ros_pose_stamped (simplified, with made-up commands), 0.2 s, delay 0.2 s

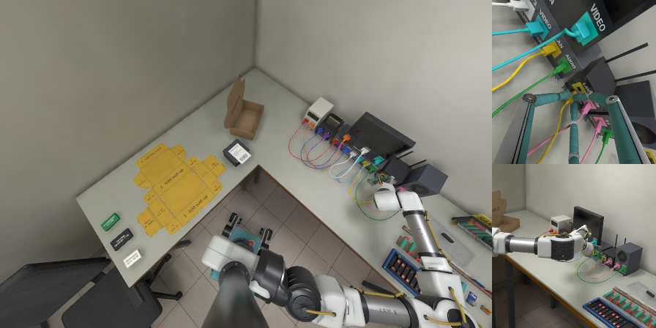R 706 -558 49, 71 -30 -64, -5 -92 39, 6, tips 0 -13 199, 2 2 195, -11 6 199. Base. Camera 159 13 933, 34 16 -93, 42 -91 -1
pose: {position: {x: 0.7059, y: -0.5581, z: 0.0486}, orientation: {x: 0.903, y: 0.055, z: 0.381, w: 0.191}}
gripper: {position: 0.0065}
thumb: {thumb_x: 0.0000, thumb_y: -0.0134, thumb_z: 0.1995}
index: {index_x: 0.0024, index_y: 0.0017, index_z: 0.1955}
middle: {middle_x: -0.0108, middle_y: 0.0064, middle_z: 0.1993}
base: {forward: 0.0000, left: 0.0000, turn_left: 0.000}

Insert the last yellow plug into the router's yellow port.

pose: {position: {x: 0.7133, y: -0.5608, z: 0.0488}, orientation: {x: 0.903, y: 0.055, z: 0.381, w: 0.191}}
gripper: {position: 0.0005}
thumb: {thumb_x: 0.0000, thumb_y: -0.0049, thumb_z: 0.1970}
index: {index_x: 0.0024, index_y: 0.0016, index_z: 0.1954}
middle: {middle_x: -0.0022, middle_y: -0.0045, middle_z: 0.1945}
base: {forward: -0.0001, left: 0.0000, turn_left: 0.000}
